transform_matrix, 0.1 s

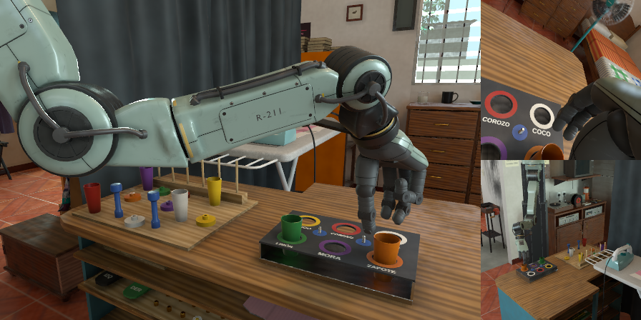R 693 -118 122, 1 -2 -100, 98 19 1, 49, tips 20 22 149, 31 90 150, 8 89 150, -13 49 74. Base. Camera 251 -484 349, 42 87 -23, 90 -44 -1
matrix: -0.187 0.982 0.013 0.693 0.982 0.187 -0.019 -0.118 -0.021 0.010 -1.000 0.122; gripper: 0.049; thumb: 0.020 0.022 0.149; index: 0.031 0.090 0.150; middle: 0.008 0.089 0.150; ring: -0.013 0.049 0.074
base: 0.000 0.000 0.000

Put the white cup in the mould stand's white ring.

matrix: -0.247 0.969 0.006 0.670 0.969 0.247 -0.017 -0.079 -0.018 0.001 -1.000 0.124; gripper: 0.060; thumb: 0.020 0.017 0.149; index: 0.031 0.095 0.151; middle: 0.008 0.096 0.149; ring: -0.013 0.048 0.079
